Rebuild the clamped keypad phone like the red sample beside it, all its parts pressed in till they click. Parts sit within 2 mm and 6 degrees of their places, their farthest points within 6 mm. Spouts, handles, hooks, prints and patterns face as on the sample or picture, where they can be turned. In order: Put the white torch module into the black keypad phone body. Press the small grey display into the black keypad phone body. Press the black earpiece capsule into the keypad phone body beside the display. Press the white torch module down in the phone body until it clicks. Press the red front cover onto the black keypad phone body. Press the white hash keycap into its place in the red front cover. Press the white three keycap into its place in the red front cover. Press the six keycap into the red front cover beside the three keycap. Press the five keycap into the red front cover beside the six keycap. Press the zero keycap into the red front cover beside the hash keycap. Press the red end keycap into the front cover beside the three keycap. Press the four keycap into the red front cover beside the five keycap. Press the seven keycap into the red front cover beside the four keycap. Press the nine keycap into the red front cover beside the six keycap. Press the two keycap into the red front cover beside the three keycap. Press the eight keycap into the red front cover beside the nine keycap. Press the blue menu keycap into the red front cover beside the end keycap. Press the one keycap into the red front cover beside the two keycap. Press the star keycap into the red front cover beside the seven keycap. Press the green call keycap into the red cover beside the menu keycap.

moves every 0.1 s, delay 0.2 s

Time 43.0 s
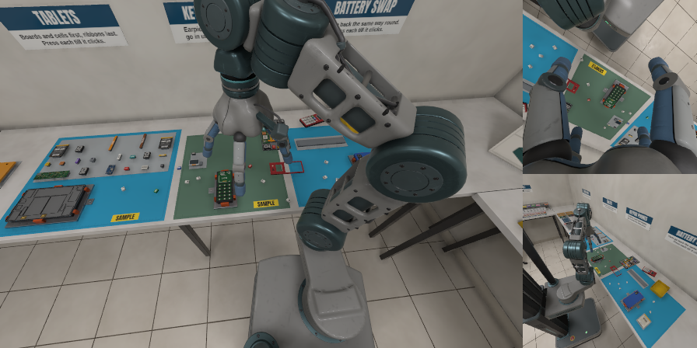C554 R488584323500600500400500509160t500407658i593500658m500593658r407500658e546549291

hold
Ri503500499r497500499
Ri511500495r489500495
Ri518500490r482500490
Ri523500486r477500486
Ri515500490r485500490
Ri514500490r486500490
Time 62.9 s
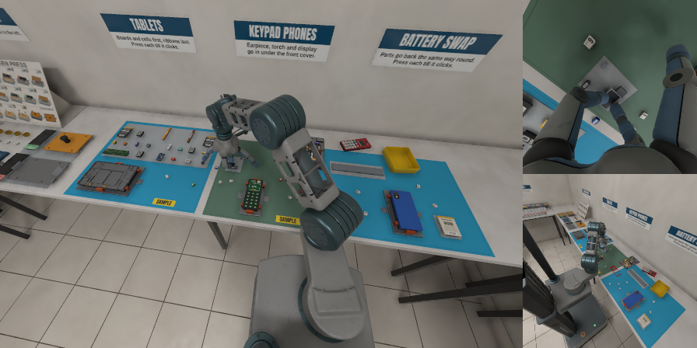C554 R462667385500600500486500401010t500484657i614500646m500513658r386500646e505572336

R500500500i493500504r507500504
R500497500i493500504r507500504
R502491499i492500504r506500503
R508478491i493500504r506500503
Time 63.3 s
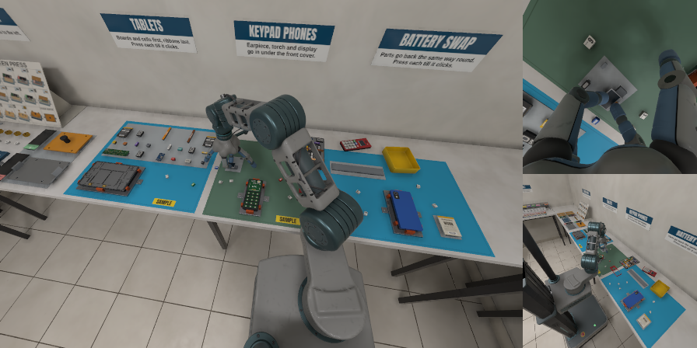C554 R462667384500600500486500401010t500484657i606500651m500513658r395500652e505572335

R516469481
R526474470
R533486462
R536496458
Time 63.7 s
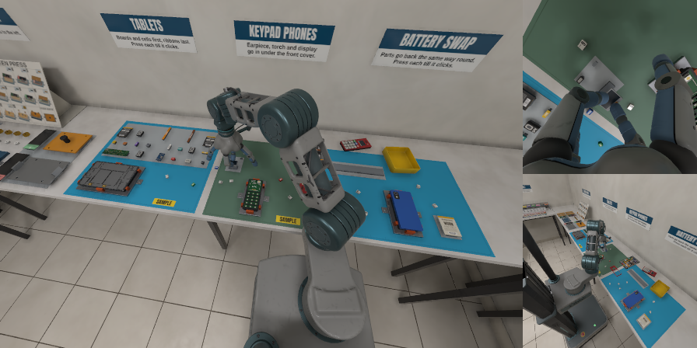C554 R466657379500600501486501401010t500484657i599500655m500513658r401500655e510566331

R536501457
R533504461
R529505467
R520509477
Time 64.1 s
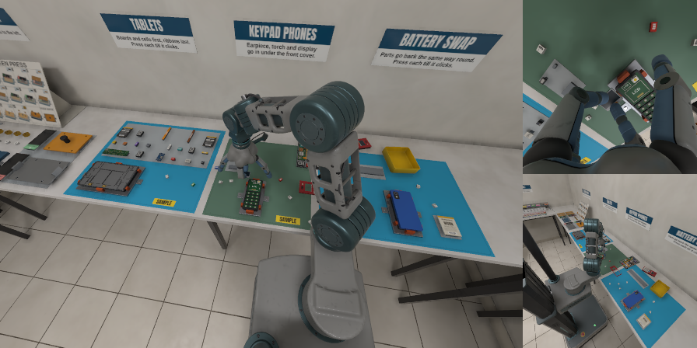C554 R482656362500600501486501401010t500484657i598500656m500514658r401500655e525555319

R511512487
R505509494
hold
hold
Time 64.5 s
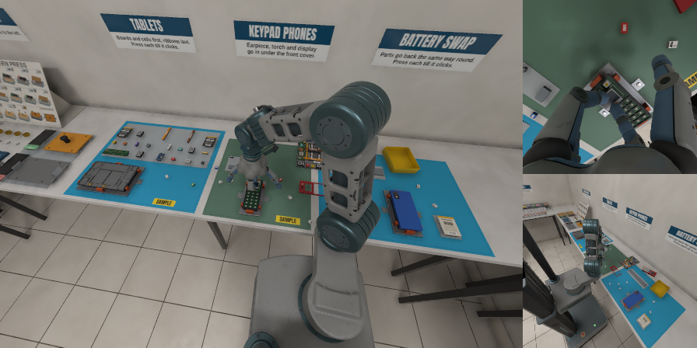C554 R489660353500600500486500401010t500484657i598500656m500514658r401500655e532552313

hold
R499501501
R499502500
R500503500
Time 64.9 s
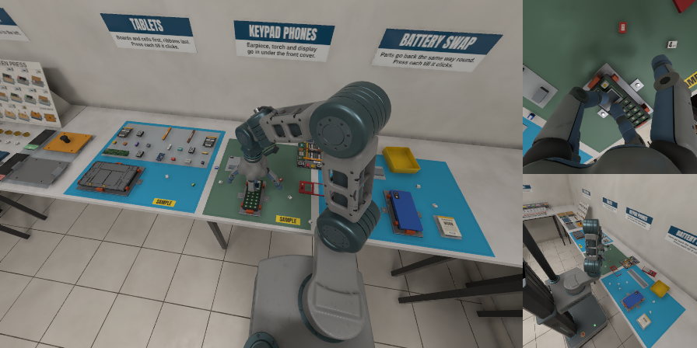C554 R489660353500600500486500401010t500484657i598500656m500514658r401500655e532552313

R500504500
R500505500
R500506500
R500510500
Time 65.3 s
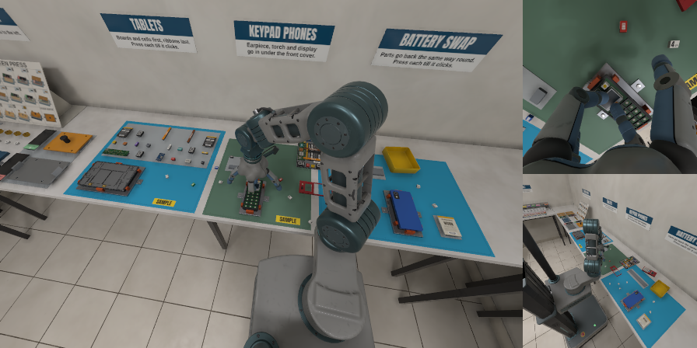C554 R489662353500600500486500401010t500484657i598500656m500513658r401500655e531553314

R500514500
R500514500
hold
hold
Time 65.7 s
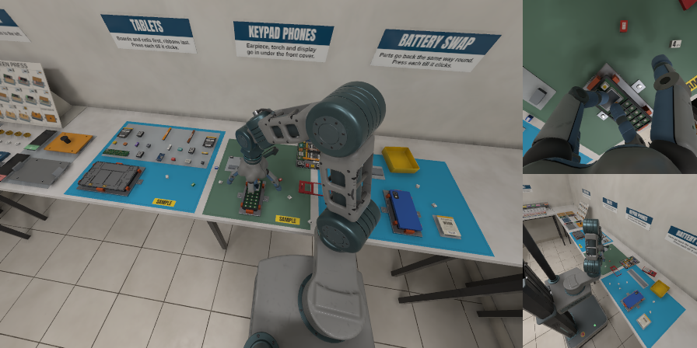C553 R489662354499600501486500401010t500484657i598500656m500513657r401500655e530553315

R500506500
R500500500m500471481r501500500
R500499500t500515492i506500497m500478487r494500497
Rt500505497i515500491m500493495r483500490
Rt500498500i519500489m500504500r481500488
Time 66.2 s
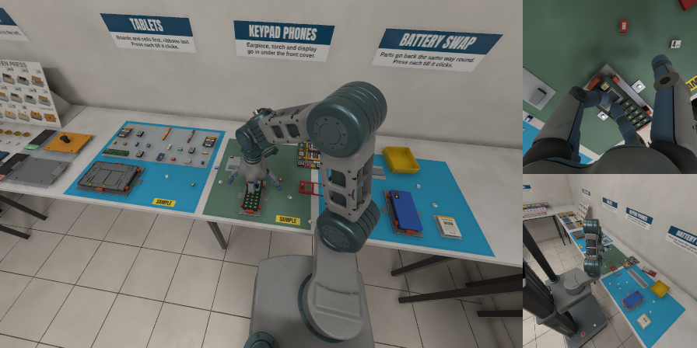C554 R489662353500600500486500401010t500484657i598500656m500514657r402500655e531553314

Rt500497500i520500485m500506500r486500490
Rt500496501m500506501r488500490
Rt500498501i508500493m500504501
R500499500m500501500r494500495
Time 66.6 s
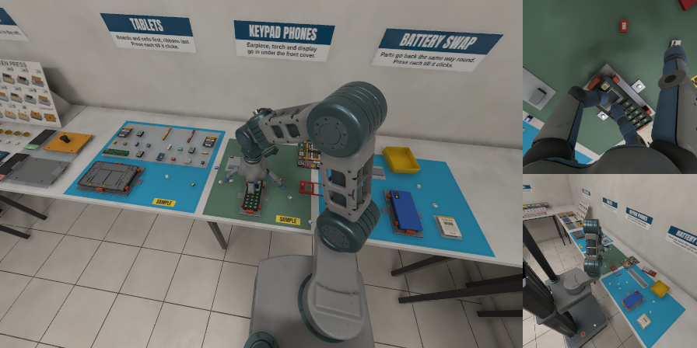C554 R489662353500600500486500401014t500483657i616500645m500516657r385500645e531553314

R500497500r498500499
R500495500r499500500
R500492501r499500500
R498489504500505500500
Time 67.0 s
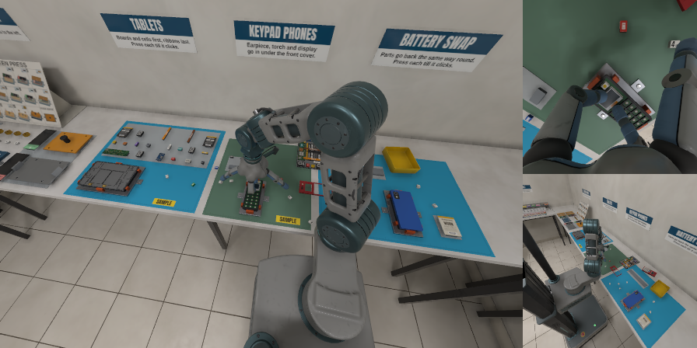C554 R489661353500600500486500401019t500481658i624500639m500519657r376500638e531552313

R495488509500511500500
R491490515500515500500
R489493520500518500500
R489497521500519500500
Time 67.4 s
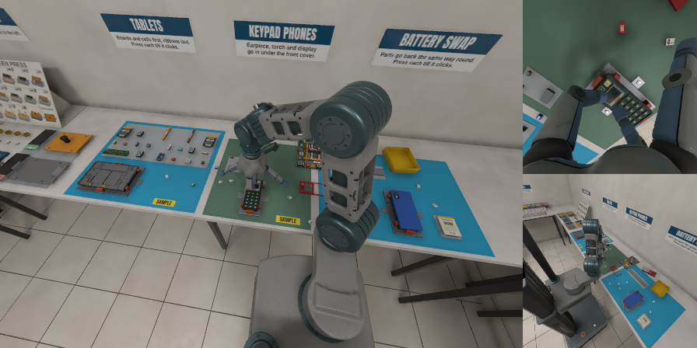C554 R488657355500600500478500402019t500481658i624500638m500519657r376500638e532552313

R489499521500519500500
R489500521500519500500
R488501521500518500500
R488501521500518500500e489510515
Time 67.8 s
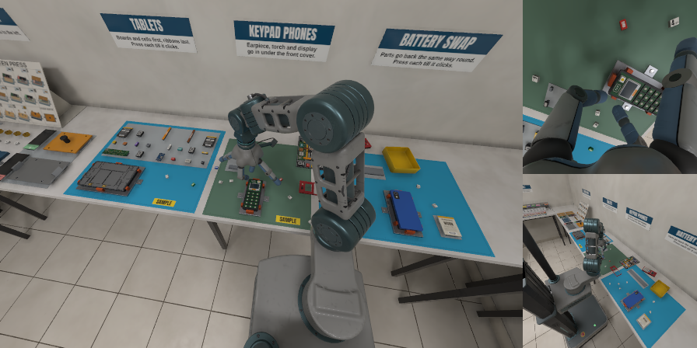C554 R483655364500600500452500412019t500481658i624500638m500519657r376500638e526554318

R488500521500519500500
R490500521500519500500
R488500521501519500500
R488500522501518500500
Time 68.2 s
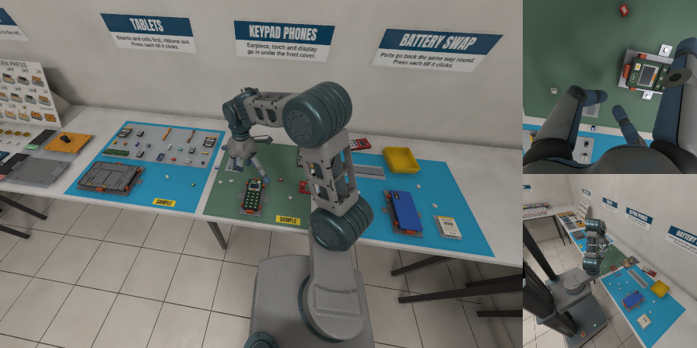C554 R478655373500600499430500429019t500481658i624500638m500519657r376500638e521558324

R489500522501518500500
R489500521500519500500
R488500521500519500500
R488500521501519501500
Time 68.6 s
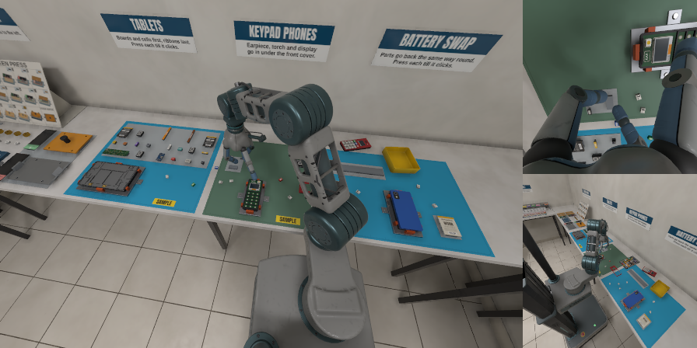C554 R473655382500600500413500451019t500481658i624500638m500519657r376500638e515563330

R488501521501518501500
R489502521500518500500
R489504521500519500500
R490509519501519500500
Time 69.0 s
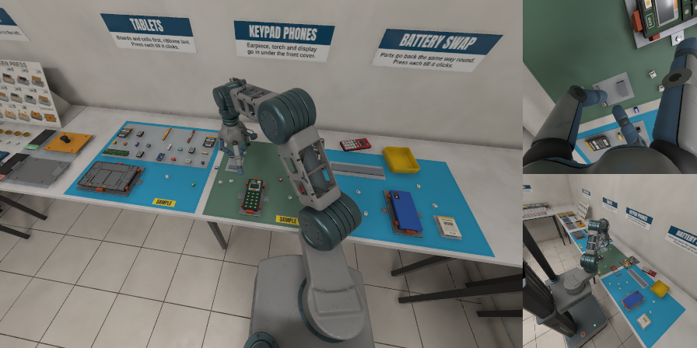C554 R468655391500600500403500478019t500481658i624500638m500519657r376500638e509568336

R491514516501518500500
R494516511500513500500
R497514507500508500500
R499508503501504501500
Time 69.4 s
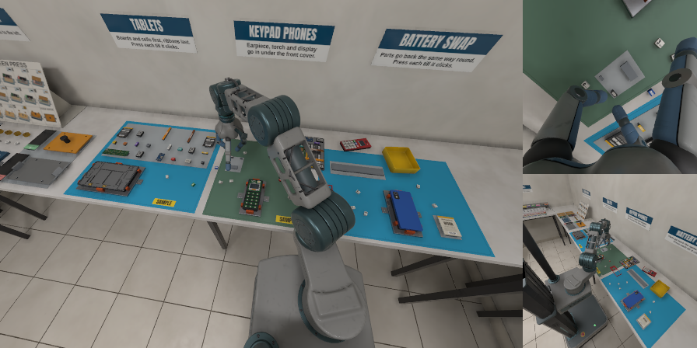C554 R463659399500600500400500506019t500481658i624500638m500519657r376500638e503576341

hold
hold
hold
R499506493
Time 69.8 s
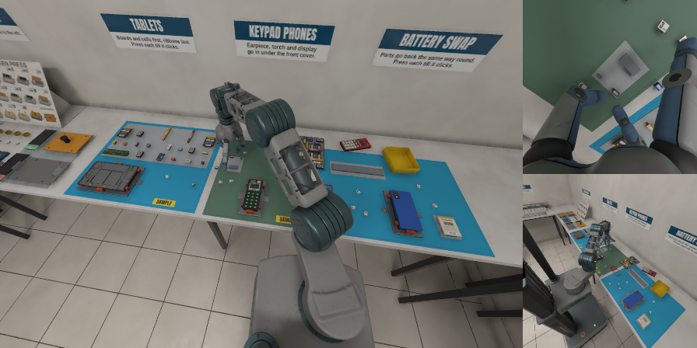C554 R463663401500600500401500514019t500481658i624500638m500519657r376500638e501579343

R498511488
R498510490
R499507496
hold
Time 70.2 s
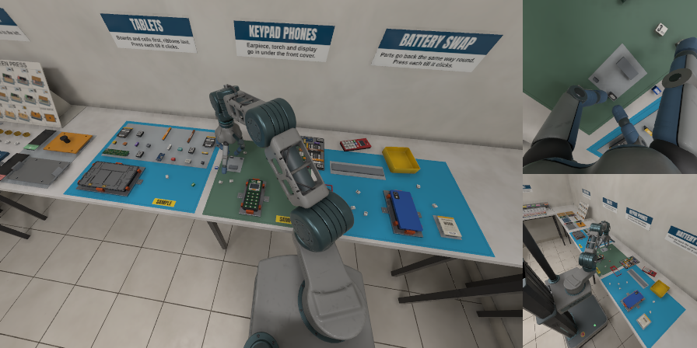C554 R462665398500600500401500513019t500481658i624500638m500519657r376500638e502577342

R500501500
Rt500505500m500496500
hold
Rt500505500m500496500
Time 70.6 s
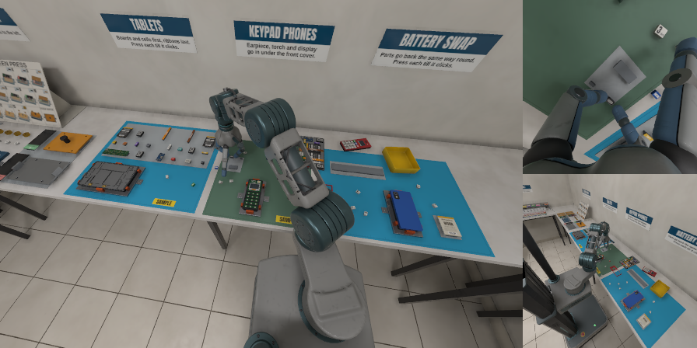C554 R462667397500600500401500513019t500481658i624500638m500519657r376500638e501577342

Rt500506500m500496500
Rt500505500m500496500
Rt500506499m500496500
Rt500505499m500495500
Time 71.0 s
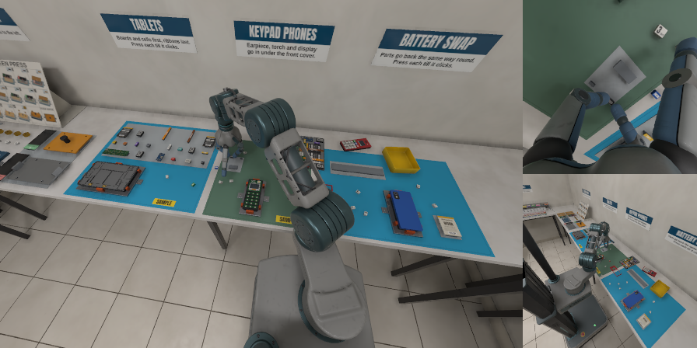C554 R462667397500600500401500513009t500487658i624500638m500515657r376500638e501578342

Rt500504500m500495500
Rm500495500
Rt500503499m500495498
Rt500511493i498500502m500483490r503500503
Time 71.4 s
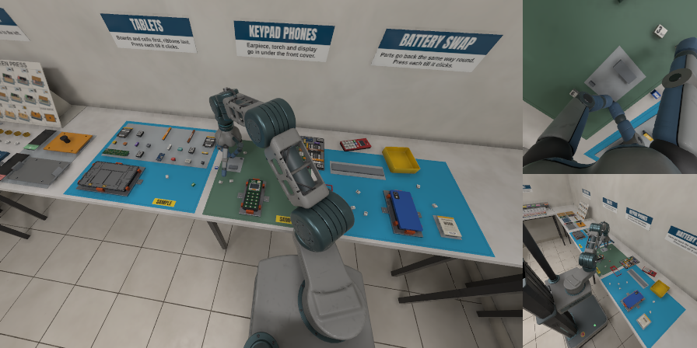C554 R462667397500600500401500513000t500493657i624500638m500510658r376500638e501577342

Rt500518488i494500505m500473481r506500506
Rt500521486i493500506m500470478r507500506
Ri493500506r508500506
Ri493500505r507500505
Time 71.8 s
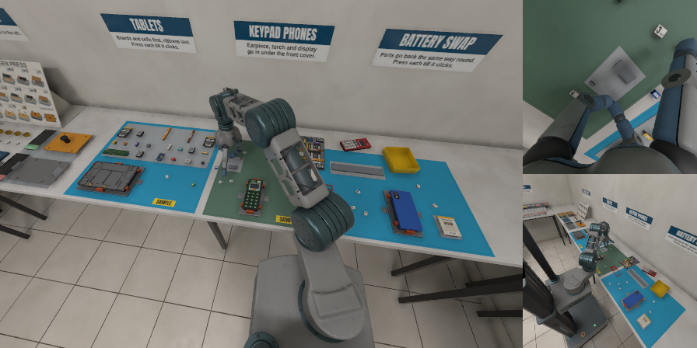C554 R462667397500600500401500513000t500494657i622500640m500509658r378500640e501577342

Ri493500505r507500505
Ri493500505r507500505
R500500500i493500505r507500505
R500497500i493500505r507500505
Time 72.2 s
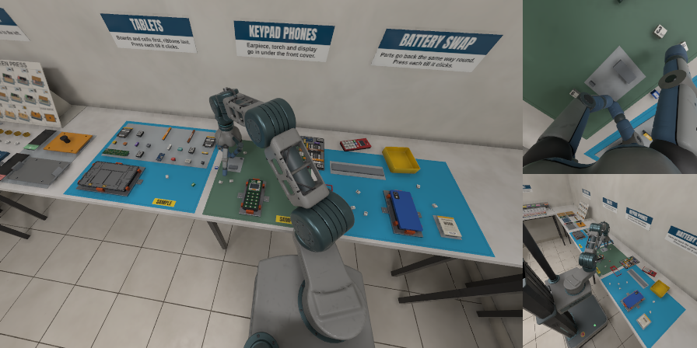C554 R462667397500600500401500513000t500494657i613500647m500509658r387500647e501577342

R501492499
R506480492i499500500r503500501
R512472483i503500498r498500499
R520475472
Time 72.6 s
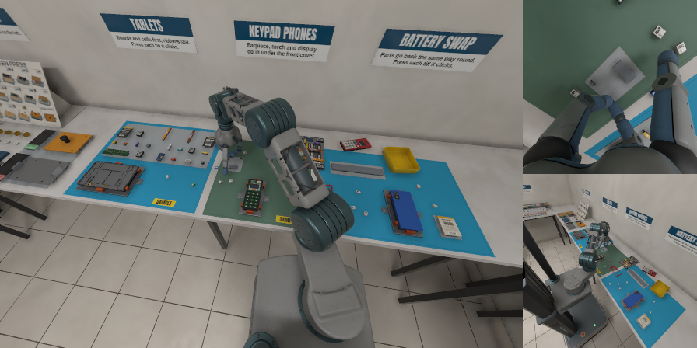C554 R462666397500600500401500513000t500494657i606500652m500509658r395500653e502577341

R526483465i498500501r501500501
R528492461i498500501r499500499
R528497460r497500498
R528501460499500499500i498500501r497500498
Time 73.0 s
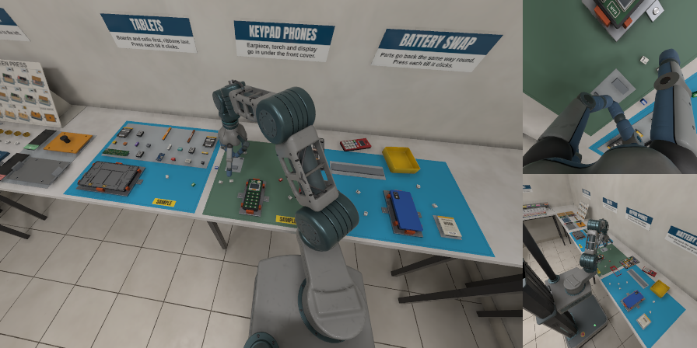C554 R470656386499600501401499513000t500494657i607500651m500509658r393500652e510564332

R527502461i497500501r501500500
R525504465
R521506471i497500502r502500501
R515509480i495500502r505500503
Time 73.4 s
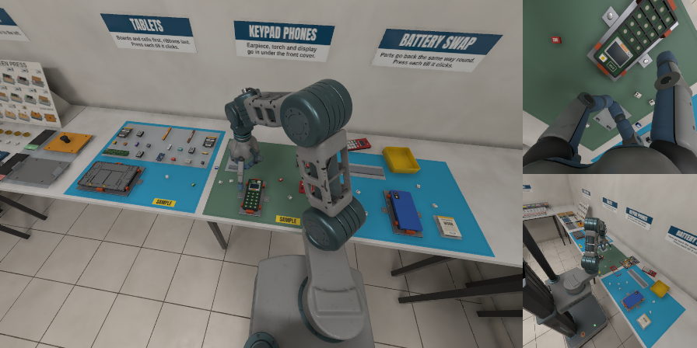C554 R482656370500600501401500513000t500494657i604500653m500509658r392500651e522555321

R509512488
R503509494i498500501
Ri498500501
hold
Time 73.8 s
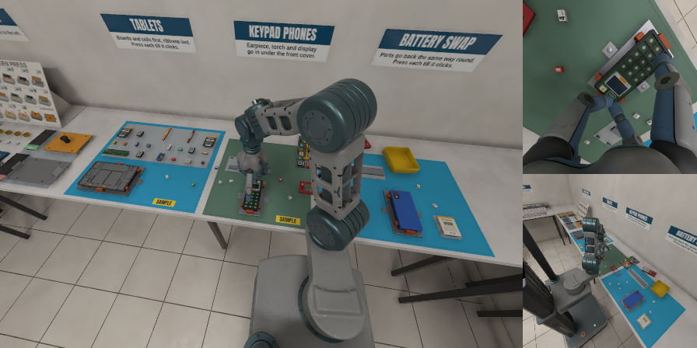C554 R489660360500600500401500513000t500494657i599500655m500509658r397500654e527552316

hold
R500500500
R500501499
R500503499
R500505500
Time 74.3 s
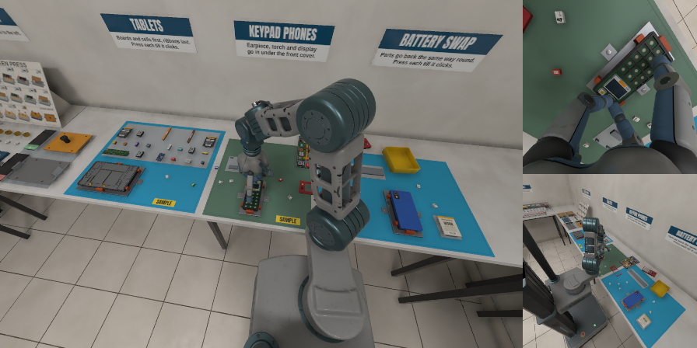C554 R489660360500600500401500513000t500494657i597500656m500509658r399500654e527552316

R500505501
R500506500
R500510500500501500500
R500514500
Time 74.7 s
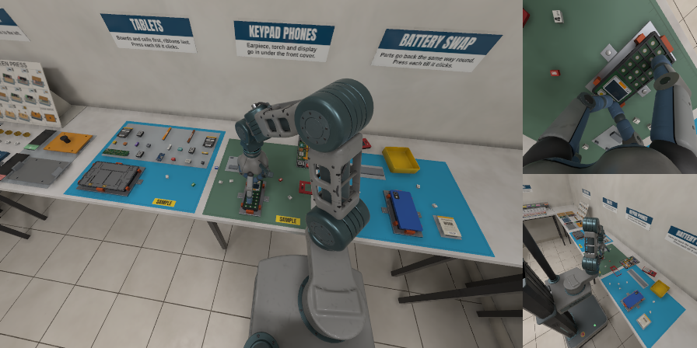C553 R488662360500600500401500513000t500494657i597500656m500509658r399500654e526553317

R500514500
hold
hold
R500507500
R500501500t500520487i501500500m500470479
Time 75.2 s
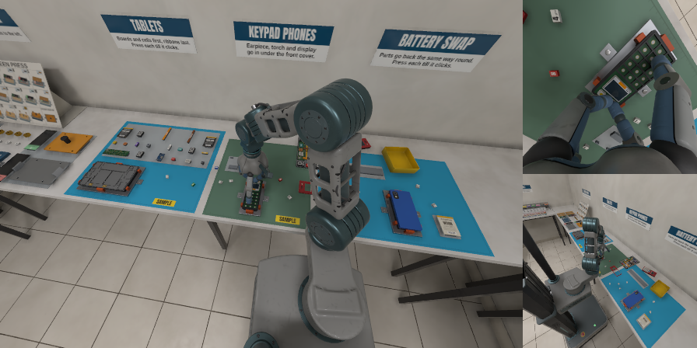C553 R488662360500600501401499514000t500494657i597500656m500509658r399500654e526553317

R500499500t500514491i507500496m500478485r494500496
Rt500502497i515500491m500493495r488500492
Rt500493500i524500484m500504500r480500486
Rt500492500m500505500r483500488
